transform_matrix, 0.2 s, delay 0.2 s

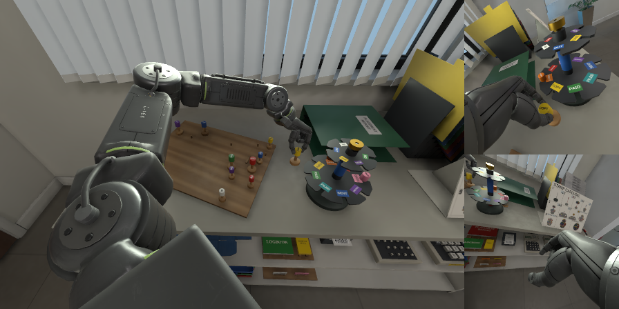R 424 -299 203, -7 26 -96, 97 25 0, 26, tips 13 13 104, 13 66 106, 5 37 62, -8 34 56, -18 33 50. L 566 263 125, -13 -23 -96, -89 45 1, 10, tips 13 -21 105, 13 -51 106, 5 -37 56, -8 -35 50, -18 -34 46. Base. Head 49 45. Camera 107 61 554, 46 54 -70, 76 -65 0
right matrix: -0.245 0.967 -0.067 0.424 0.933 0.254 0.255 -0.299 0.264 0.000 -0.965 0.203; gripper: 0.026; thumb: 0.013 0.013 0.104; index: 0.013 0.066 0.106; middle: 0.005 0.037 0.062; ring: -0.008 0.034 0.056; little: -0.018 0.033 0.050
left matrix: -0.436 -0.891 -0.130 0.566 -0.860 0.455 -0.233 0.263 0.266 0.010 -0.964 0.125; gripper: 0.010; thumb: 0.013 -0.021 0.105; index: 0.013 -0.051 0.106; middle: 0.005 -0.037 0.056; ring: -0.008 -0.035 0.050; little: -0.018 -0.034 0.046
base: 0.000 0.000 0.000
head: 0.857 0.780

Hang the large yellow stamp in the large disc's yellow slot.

right matrix: -0.245 0.967 -0.067 0.423 0.933 0.254 0.256 -0.300 0.264 0.000 -0.964 0.203; gripper: 0.025; ring: -0.008 0.034 0.055
left matrix: -0.476 -0.870 -0.129 0.598 -0.840 0.493 -0.226 0.245 0.260 0.001 -0.966 0.108; gripper: 0.000; thumb: 0.014 -0.030 0.103; index: 0.014 -0.043 0.104; ring: -0.009 -0.035 0.049
head: 0.855 0.780
